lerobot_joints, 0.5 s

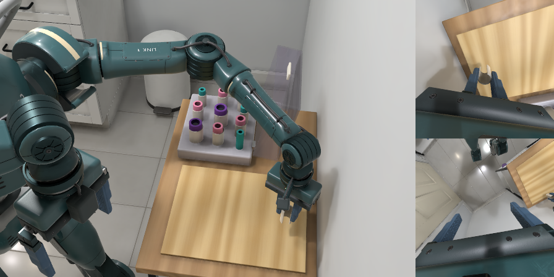R joints 141 26 -110 89 -45 97 -122, 404 -103 443, 0 0 -100, 0 100 0, 110. L joints 89 42 -103 64 96 -78 106, 570 330 101, -1 -1 -100, -99 10 1, 26. Torso joints 408. Base. Camera 765 -342 1040, -36 59 -72, 86 52 0
{"right_j1.pos": 141.1, "right_j2.pos": 25.9, "right_j3.pos": -109.5, "right_j4.pos": 89.4, "right_j5.pos": -45.2, "right_j6.pos": 96.7, "right_j7.pos": -121.8, "right_grip.pos": 100, "left_j1.pos": 89.1, "left_j2.pos": 42.1, "left_j3.pos": -103.3, "left_j4.pos": 64.5, "left_j5.pos": 96.2, "left_j6.pos": -77.8, "left_j7.pos": 105.9, "left_grip.pos": 24, "t1.pos": 407.5, "forward.pos": 0.0, "left.pos": 0.0, "turn_left.pos": 0.0}

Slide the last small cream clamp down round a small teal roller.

{"right_j1.pos": 141.1, "right_j2.pos": 26.0, "right_j3.pos": -109.6, "right_j4.pos": 89.6, "right_j5.pos": -45.3, "right_j6.pos": 96.6, "right_j7.pos": -121.7, "right_grip.pos": 100, "left_j1.pos": 93.6, "left_j2.pos": 66.1, "left_j3.pos": -100.4, "left_j4.pos": 91.3, "left_j5.pos": 94.4, "left_j6.pos": -85.8, "left_j7.pos": 62.1, "left_grip.pos": 15, "t1.pos": 407.5, "forward.pos": -0.3, "left.pos": 0.1, "turn_left.pos": 0.0}
